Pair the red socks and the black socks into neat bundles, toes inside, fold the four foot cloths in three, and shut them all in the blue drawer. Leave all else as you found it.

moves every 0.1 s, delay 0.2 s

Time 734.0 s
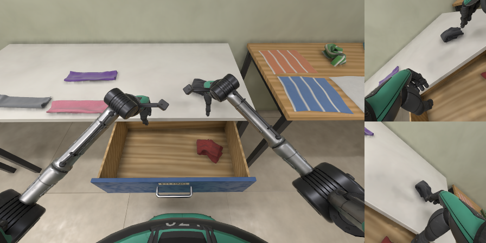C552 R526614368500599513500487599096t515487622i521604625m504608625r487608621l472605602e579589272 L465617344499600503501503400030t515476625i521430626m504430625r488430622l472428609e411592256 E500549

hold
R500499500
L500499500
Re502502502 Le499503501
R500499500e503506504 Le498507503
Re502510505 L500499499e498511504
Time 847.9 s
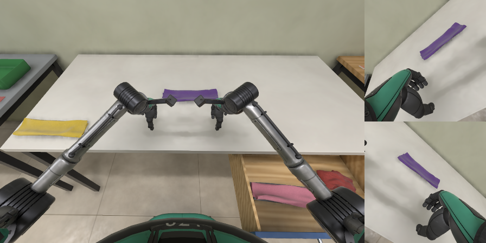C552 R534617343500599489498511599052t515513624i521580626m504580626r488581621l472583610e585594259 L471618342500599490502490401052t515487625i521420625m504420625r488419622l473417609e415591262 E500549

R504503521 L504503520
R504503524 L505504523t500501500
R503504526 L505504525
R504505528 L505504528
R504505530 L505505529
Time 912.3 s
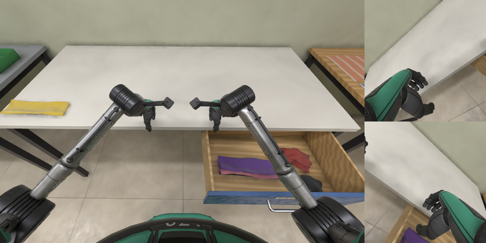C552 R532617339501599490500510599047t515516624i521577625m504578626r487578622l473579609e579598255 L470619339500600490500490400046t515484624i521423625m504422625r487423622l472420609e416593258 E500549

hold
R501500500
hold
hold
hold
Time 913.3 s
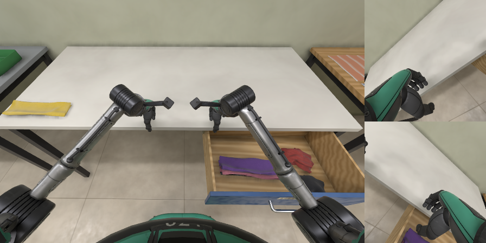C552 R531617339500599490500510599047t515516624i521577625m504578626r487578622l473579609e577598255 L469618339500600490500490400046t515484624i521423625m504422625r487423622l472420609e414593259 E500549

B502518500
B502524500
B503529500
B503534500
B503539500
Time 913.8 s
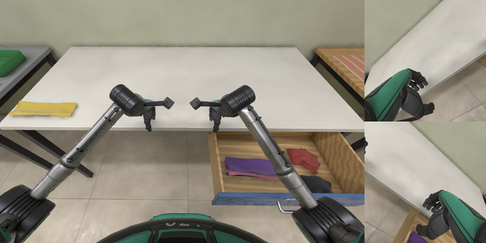C552 R531617339500599490500510599047t515516624i521577625m504578626r487578622l473579609e577598255 L469618339500600490500490400046t515484624i521423625m504422625r487423622l472420609e414593259 E500549

B503543501
B504547501
B505552500
B505556500
B505558500
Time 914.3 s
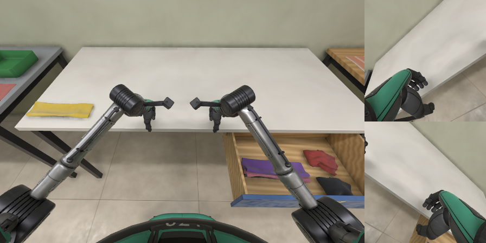C552 R531617339500599490500510599047t515516624i521577625m504578626r487578622l473579609e577598255 L469618339500600490500490400046t515484624i521423625m504422625r487423622l472420609e414593259 E500549

B505561500
B506563500
B506565501
B506567501
B506569500
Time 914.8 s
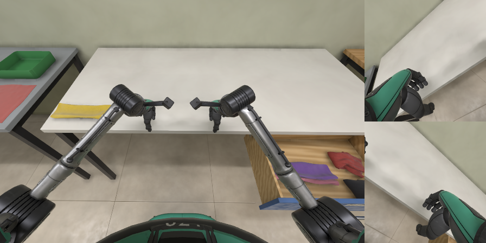C552 R531617339500599490500510599047t515516624i521577625m504578626r487578622l473579609e577598255 L469618339500600490500490400046t515484624i521423625m504422625r487423622l472420609e415593259 E500549

B506569500
B506568501
B506568501
B506568500
B505567500
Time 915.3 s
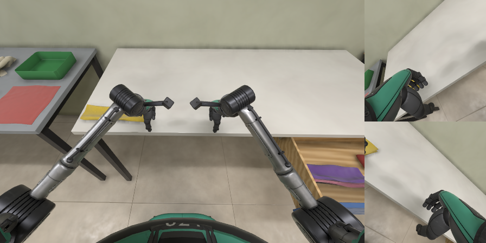C552 R531617339500599490500510599047t515516624i521577625m504578626r487578622l473579609e578598255 L469618339500600490500490400046t515484624i521423625m504422625r487423622l472420609e415593259 E500549

B505565500
B505563500
B506560500
B505557501
B505554501
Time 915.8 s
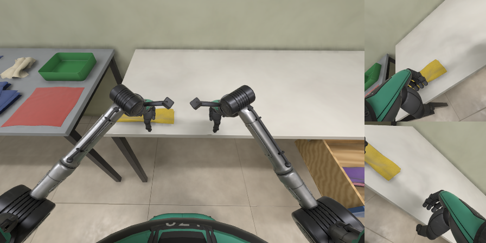C552 R531617339500599490500510599047t515516624i521577625m504578626r487578622l473579609e581598255 L469618339500600490500490400046t515484624i521423625m504422625r487423622l472420609e418593258 E500549

B504551500
B504546500
B504542500
B504538500
B503533500
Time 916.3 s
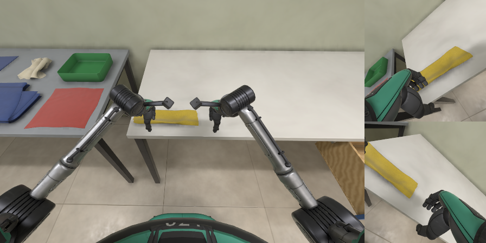C552 R532617339501599490500510599047t515516624i521577625m504578626r487578622l473579609e578598255 L469618339500600490500490400046t515484624i521423625m504422625r487423622l472420609e415593259 E500549

B502527500
B502522500
B501517500
B501512500
hold
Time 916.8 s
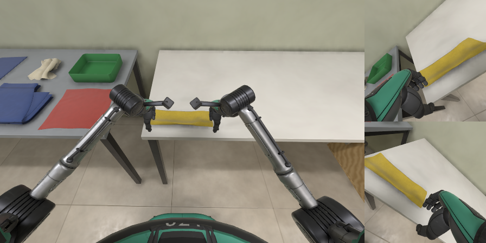C552 R531617339500599490500510599047t515516624i521577625m504578626r487578622l473579609e578598255 L469618339500600490500490400046t515484624i521423625m504422625r487423622l472420609e416593259 E500549

hold
hold
hold
hold
hold
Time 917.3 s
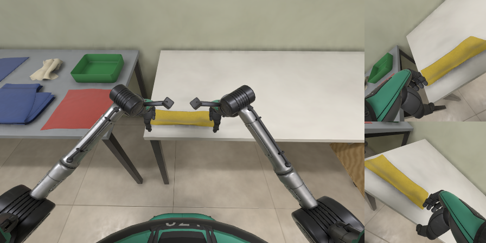C552 R531617339500599490500510599047t515516624i521577625m504578626r487578622l473579609e577598255 L469618339500600490500490400046t515484624i521423625m504422625r487423622l472420609e414593259 E500549

hold
hold
R501500501r500501500l500501500 L501500501i500499500r500499500l500499500
R500503505t500494500i500506500m500506500r500506500l500506500 L500503506t500506500i500494500m500494500r500493500l501494500
R500506510t500493500i500507500m500507500r500507500l500507500 L500506511t500507500i500493500m500493500r500493500l501496500
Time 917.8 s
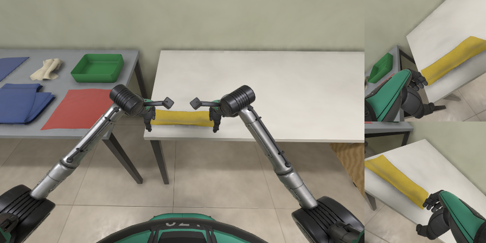C552 R531617339500599490500510599047t515516624i521577625m504578626r487578622l473580609e577598255 L469618339500600490500490400047t515484624i521423625m504422625r487422622l472420609e415593259 E500549

R501510516 L500510517l501497500
R501512519 L500512521l500498500
R501513520 L500512523500500500500
R501512520 L500512522
R501510518 L500510519
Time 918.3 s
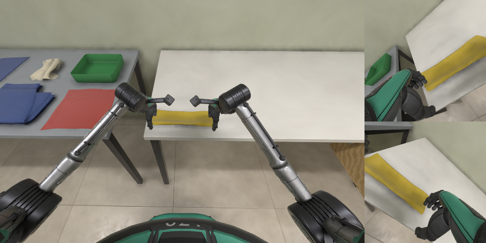C552 R532623347500599489500511599060t515509624i521584625m504584626r487585622l472587609e575597259 L469624348500599489500489401060t515491624i521416625m504416625r487416622l473414609e418592263 E500549

R501508513 L500508514
R500505507 L500504508
hold
R500499500
hold
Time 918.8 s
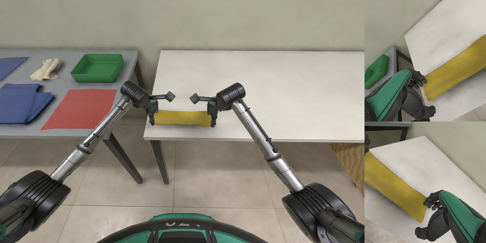C552 R532626353500599489500511599060t515509624i521584625m504584626r487585622l472587609e573596262 L469627354500599490500490401060t515491624i521416625m504416625r487416622l473413609e421591266 E500549

hold
hold
R500502500 L500502501
R500505500 L500505501
R499508499 L500507502
R499509499 L500509502
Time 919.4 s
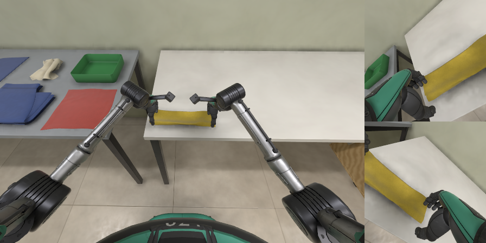C552 R532627353500599490500510599060t515509624i521584625m504584626r487585622l472587609e574596262 L469628355500599490500490401060t515491624i521416625m504416625r487416622l473413609e421592266 E500549

R500510500 L500510502
R500510500 L500510501
R500510500 L501510501
R500509500 L501510501
R500507500 L500508500
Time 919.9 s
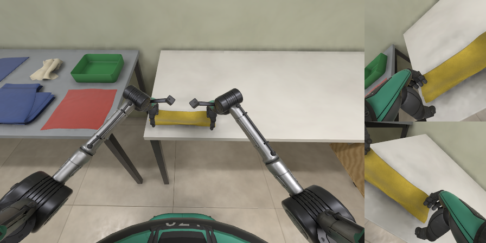C552 R532632353500599490500510599060t515509624i521584625m504584626r487585622l472587609e573597261 L469633356500599490500490401060t515491624i521416625m504416625r487416622l473413609e422592266 E500549

R500505500 L500506500
R500503500
hold
hold
hold
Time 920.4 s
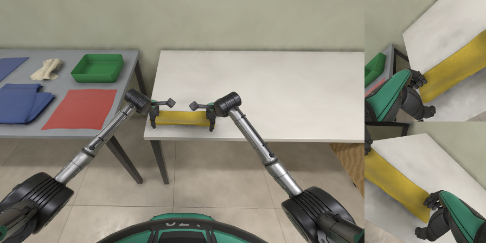C552 R532634354500600490500510600060t515509624i521584625m504584625r487585622l472587609e573597260 L469636356500600490500490400060t515491624i521416625m504416625r487416622l473413609e423593266 E500549

R500502496 L500502496
R501501493m500501500 L501502492i499500501
R502502490 L501502488
R502502489 L501502487
R502501487i501500500 L502503485m499500501
R502501487 L502503484
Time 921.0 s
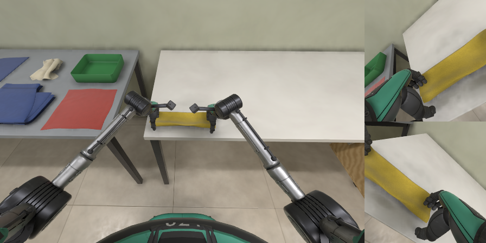C552 R532634350500600491500509600061t515509624i521584625m504585625r487585622l472587609e574598257 L469635352500600491500491400061t515491624i521415626m504415625r487416622l473413609e421594263 E500549

R503501486m500499500 L502503483i500502500m500501501
R503501485 L502503482i500502499
R503501483500500500500 L502503479499500500500
R503502481501500500500 L502503476500500500500i501501499m500502500
R503502480502500500500m499499501 L502504475501500500500i501499500
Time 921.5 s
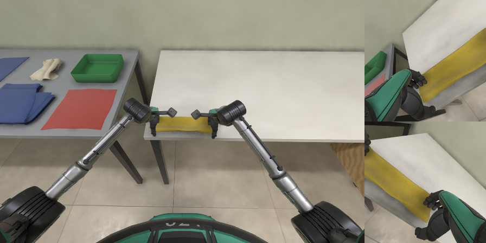C552 R533634343500600491500509600061t515509624i521585625m504585625r487585622l472587609e577600251 L471635344500600492500492400060t515491624i520417625m504415626r487416622l473413609e419595257 E500549

R503502480502500500500 L503504476502500500500
R502502483503500500500 L502504480503500500500e490501484
R501503486505500500500i499500500 L501505484504500500500e490500485
R501504488507500500500m500499500 L499506488506500500500
R501505490509500500500 L500506489509500500500m501502501
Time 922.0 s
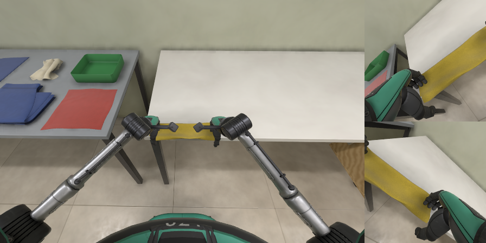C552 R535635334500600499500501600061t515509624i521585625m503585626r487585622l472587609e582600241 L472636333500600500500500400061t515491624i521416625m504415625r487416622l473413609e414596248 E500549

R500505492511500500500 L500507491510499500500
R500505493511500500500 L500507493510499500500
R500505495511500500500m501499500 L500508494510500500500
R500505497511500500500 L499508495510500500500m500504500
R500505497512500500500m501498500 L499508496511500500500
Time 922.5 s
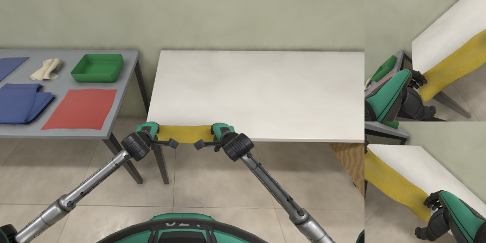C552 R535637331500599517500483599061t515509624i521585625m504585625r487585622l473587609e585600229 L472638331500598518500518402061t515491624i521416625m504414626r487416622l473413609e411597238 E500549

R500505497512500501500 L500507496511500500500m500505499
R500505498512500501500 L500507496511500500500m500505499
R500505498512500500500e496499483 L499507497511500500500m500505499
R500504499512500500500e493499484 L499506499511500500500m499505500
R499504500512500500500m499499500e489500483 L499506499511500500500
